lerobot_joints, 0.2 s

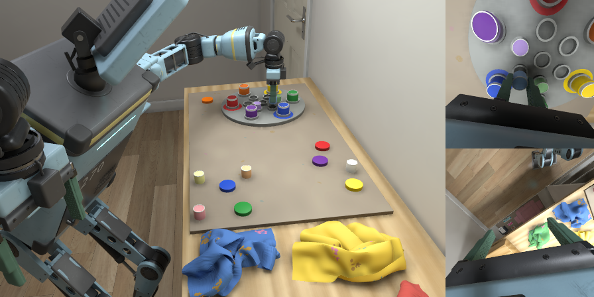R joints 40 119 23 112 130 -104 31, 342 -403 1125, 0 0 -100, 0 100 0, 110. L joints 103 88 -67 83 89 -95 6, 420 638 875, -1 0 -100, -18 98 0, 29. Torso joints 331. Base. Camera 700 -668 1484, -30 79 -53, 95 32 -6
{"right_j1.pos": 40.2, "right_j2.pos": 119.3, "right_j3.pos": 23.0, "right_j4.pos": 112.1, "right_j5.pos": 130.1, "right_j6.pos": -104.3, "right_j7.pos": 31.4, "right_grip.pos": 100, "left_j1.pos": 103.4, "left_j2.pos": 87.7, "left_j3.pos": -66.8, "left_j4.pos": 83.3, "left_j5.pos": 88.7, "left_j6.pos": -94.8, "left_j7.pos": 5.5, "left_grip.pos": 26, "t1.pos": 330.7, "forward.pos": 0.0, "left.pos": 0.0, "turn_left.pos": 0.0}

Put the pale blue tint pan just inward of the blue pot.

{"right_j1.pos": 40.2, "right_j2.pos": 119.4, "right_j3.pos": 23.0, "right_j4.pos": 112.1, "right_j5.pos": 130.1, "right_j6.pos": -104.3, "right_j7.pos": 31.4, "right_grip.pos": 100, "left_j1.pos": 102.6, "left_j2.pos": 87.9, "left_j3.pos": -67.2, "left_j4.pos": 83.6, "left_j5.pos": 88.9, "left_j6.pos": -93.5, "left_j7.pos": 5.7, "left_grip.pos": 0, "t1.pos": 330.7, "forward.pos": -0.1, "left.pos": 0.1, "turn_left.pos": 0.0}
